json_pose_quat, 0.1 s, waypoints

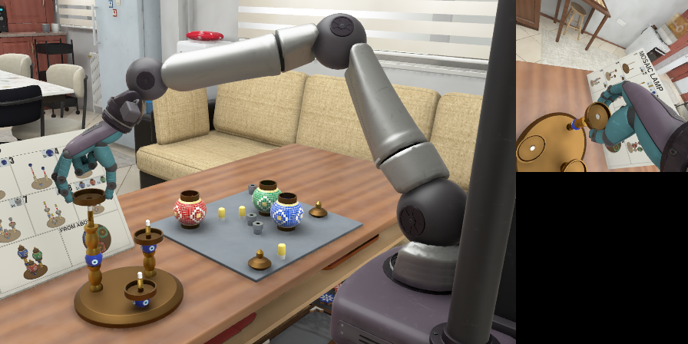R 595 287 221, 0 1 -100, 63 78 1, 53, tips 15 12 124, 24 80 126, 6 81 125, -10 42 56, -22 42 51. Base. Camera -220 772 566, 61 -73 -31, -76 -65 2
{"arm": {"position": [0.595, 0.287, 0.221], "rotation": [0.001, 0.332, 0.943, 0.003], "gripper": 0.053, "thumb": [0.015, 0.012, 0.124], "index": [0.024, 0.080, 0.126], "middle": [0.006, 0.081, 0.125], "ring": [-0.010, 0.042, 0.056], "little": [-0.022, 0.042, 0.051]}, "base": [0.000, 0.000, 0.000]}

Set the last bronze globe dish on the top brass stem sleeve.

{"arm": {"position": [0.596, 0.287, 0.199], "rotation": [0.000, 0.328, 0.945, 0.001], "gripper": 0.040, "thumb": [0.016, 0.024, 0.123], "index": [0.023, 0.075, 0.125], "middle": [0.006, 0.075, 0.124], "ring": [-0.010, 0.041, 0.057], "little": [-0.021, 0.041, 0.052]}}
